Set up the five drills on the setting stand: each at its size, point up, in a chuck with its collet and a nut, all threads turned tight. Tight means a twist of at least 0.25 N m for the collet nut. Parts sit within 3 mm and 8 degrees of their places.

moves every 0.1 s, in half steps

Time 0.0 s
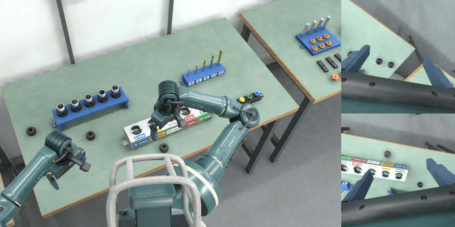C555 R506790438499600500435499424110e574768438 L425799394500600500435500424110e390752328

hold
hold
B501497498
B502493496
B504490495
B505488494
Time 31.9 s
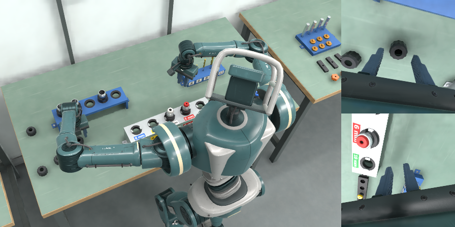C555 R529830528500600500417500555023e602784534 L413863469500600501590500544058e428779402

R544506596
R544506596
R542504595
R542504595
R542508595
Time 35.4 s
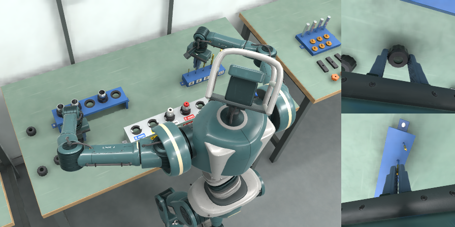C555 R547852570500600500417500556005e613791533 L413869469500600500589500545040e428781403

L560454517500478500500
L583452523498474500500e498480502
L593458523498472500500
L599464526500472500500
L601464526500472500500
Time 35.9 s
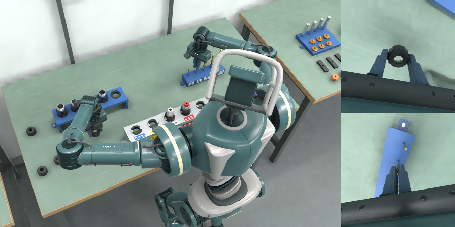C555 R547852570500600499417500556005e613792533 L434857475500600500577500564040e428777404

L601464526500472500500
L601464526500472498500
L599464526500470498500
L599464524498470500500e505486561
L601466524498472500500e509482570
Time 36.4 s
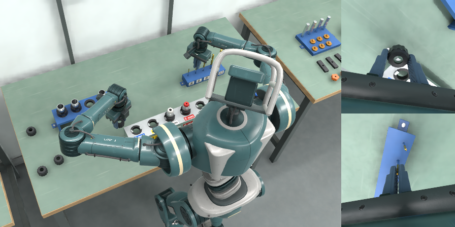C555 R547852570500600499417500556005e613791533 L461848481499600500557500582040e429775416

L601468526500472500500e514486575
L599468526500472500500e520488578
R500502500 L599466526500472498500e527484582
L601464526500472498500
L601466526500470500500
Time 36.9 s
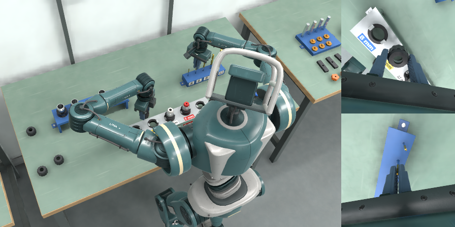C555 R547852570500600499417500556005e613791533 L488839488500600500534500594040e435771438

L601470526500470500500
L599474526500472500500
L584486521500472498500
L564500516500474498500e540496550
L535504510500484498500e526494528
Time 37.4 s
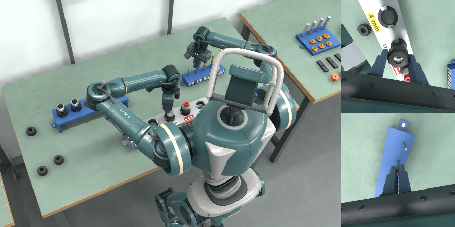C555 R547852570500600499417500556005e613791533 L512834494500600500509500600040e447768458

L511502505500494500500e510498510
hold
hold
L500504500
L502512498500500498500
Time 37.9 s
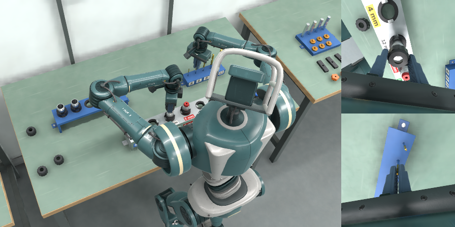C555 R547852570500600499417500556005e613791533 L513835495500600500506500600040e449768459

L502524498
L500530500
L500526500
L500516500
L500508500
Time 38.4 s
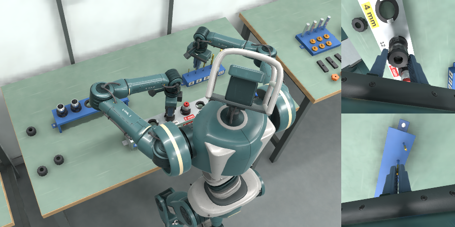C555 R547852570500600499417500556005e613791533 L514841495501600500506500600040e449772459

hold
hold
L498502500500544500500
L498502500500588500500
L500502500500606500500
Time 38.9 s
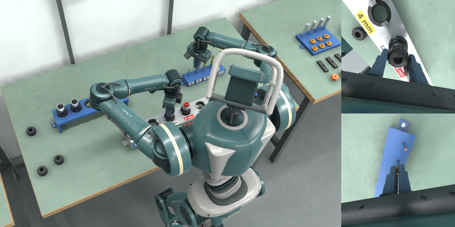C555 R547852569500600500417500556005e613791533 L513841494500600500536500593040e449772459

L500502500502608500500e500494500
L500502502502608500500
L500502502500608500500
L500502502500608500500
L500502502502608498500
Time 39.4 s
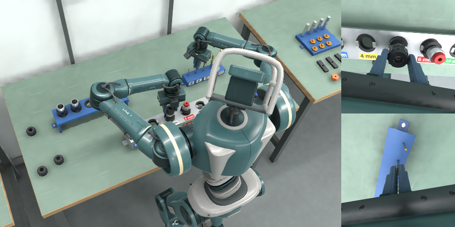C555 R547852569500600500417500556005e613791533 L513841494500600500598500520040e449772460

L500502502502608498500
L502502502500606500500e503496503
L502502502500606500500
L502502500500608498500
L502502500500608498500
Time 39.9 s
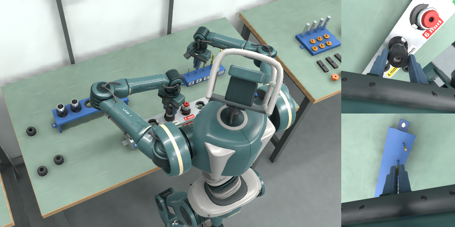C555 R547852569500600500417500556005e613791533 L513841494500600500570500429040e449771460

L502502500500608498500e500498500
L502502500500608498500
L502502500500608498500
L502502500500608498500
L502502500500608498500
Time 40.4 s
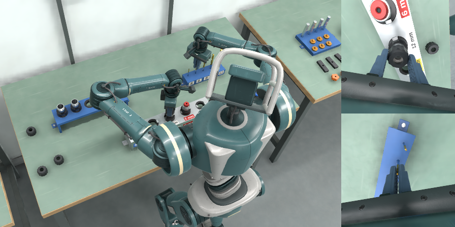C555 R547852570500600499417500556005e613791533 L513841495499600500479500402040e449771460

L502502500500608498500e502494500
L502502498500606498500
L502502498500606498500
L502502498500608498500
L502502498500608498500
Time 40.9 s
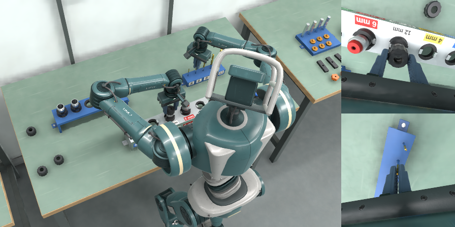C555 R547852570500600499417500556005e613791533 L513841495500600500407500464040e449771460

L500502498500608498500
L500502498500608498500e498498498
L500502498500608500500
L500502498500608500500
L500502498500600500500
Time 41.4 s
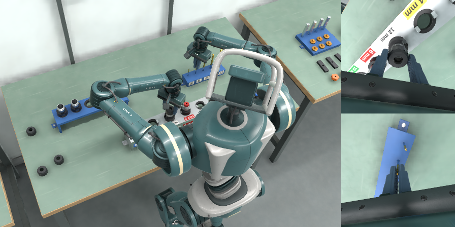C555 R547852570500600499417500556005e613791533 L513841495500600501419499559040e449770460

L500502498500564500500
L500504500498524500512
hold
hold
hold
hold
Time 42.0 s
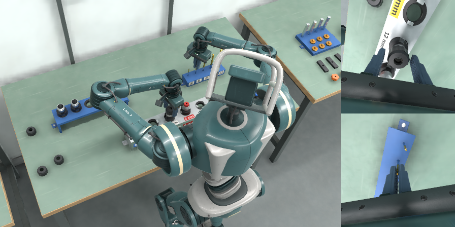C555 R547852569500600499417500556005e613791533 L513842495500600500439500579052e449771460

hold
L500498500500454500500
L500498500500408500500e502492500
L500500500500388500500
L500500500500388500500
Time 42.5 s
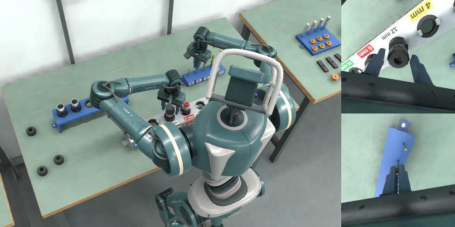C555 R547852569500600500417500556005e613791533 L514841495500600500404500527052e449770460

L500500500500388500500
L500500500500388500500
L500500500498386500500
L500500500498386500500e500496500
L500500500500388500500
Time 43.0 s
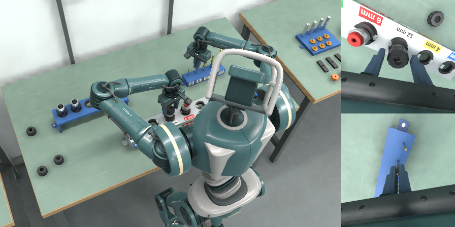C555 R547852569500600499417500556005e613791533 L513841495500600500428500430052e449771460

L500500500500388500500
L500500500500388500500
L500500502500388500500
L500500500500388500500
L500500500498388500500e500496500
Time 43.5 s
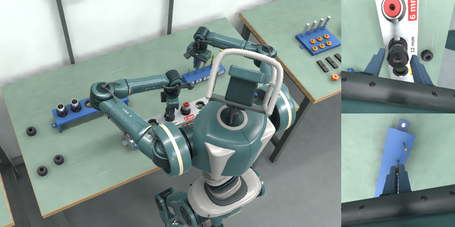C555 R547852569500600499417500556005e613791533 L513841494500600500524500403052e449772459

L500500500498388500500
L500500502500386500500
L500500500500388500500
L500500500500388500500
L500500500500388500500e500498500
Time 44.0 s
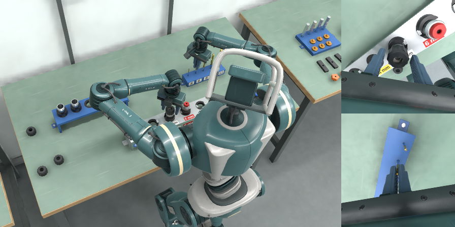C555 R547852569500600499417500556005e613791533 L513841495500600501596500471052e449772459

L500500500498388500500
L500500500498388500500
L500500500498386500500e500498500
L500500500500386502500
L500500500500388502500
